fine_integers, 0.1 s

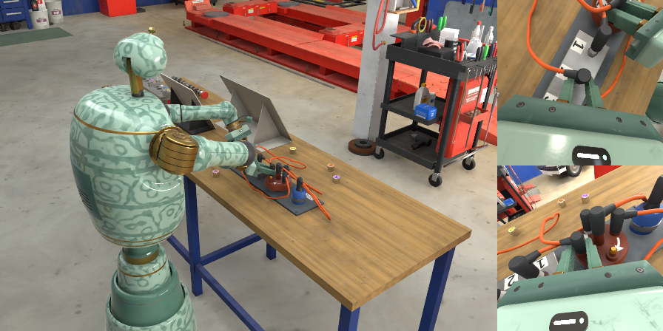R 598 4 73, 84 -35 -41, -39 -92 -1, 21. L 599 166 80, 16 -55 -82, -96 -27 -1, 21. Base. Camera -483 -1319 1038, 52 71 -48, 81 -59 0
59834,396,7287,24300,-4998,15695,2104,59946,16632,8004,21450,-16296,6845,2086,0,0,0

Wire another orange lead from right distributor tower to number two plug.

59818,410,7272,24275,-4955,15698,23,59864,16623,8182,21418,-16300,6865,16,-1,0,2
